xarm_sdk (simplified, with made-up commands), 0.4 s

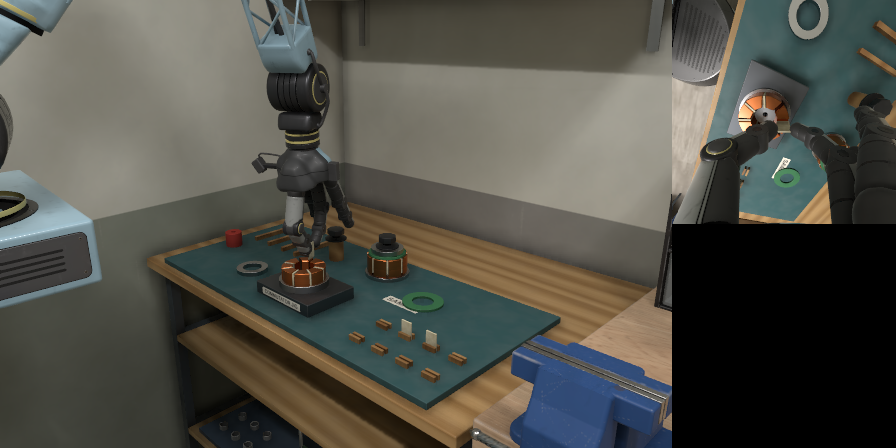R 591 30 114, 6 3 -100, 90 43 7, 15, tips 0 -20 176, 30 100 175, 0 18 179, -30 106 172. Camera -25 -826 497, 59 74 -32, 78 -63 -3
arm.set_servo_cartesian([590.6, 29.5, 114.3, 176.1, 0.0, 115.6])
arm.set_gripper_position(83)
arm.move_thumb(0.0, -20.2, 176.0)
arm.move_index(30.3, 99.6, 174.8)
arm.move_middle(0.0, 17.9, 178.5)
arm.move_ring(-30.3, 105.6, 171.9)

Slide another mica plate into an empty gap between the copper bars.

arm.set_servo_cartesian([590.7, 29.8, 99.0, 175.8, 0.0, 115.7])
arm.set_gripper_position(1)
arm.move_thumb(0.0, -13.7, 173.2)
arm.move_index(30.3, 99.3, 175.0)
arm.move_middle(0.0, 7.5, 174.3)
arm.move_ring(-30.3, 109.0, 169.8)
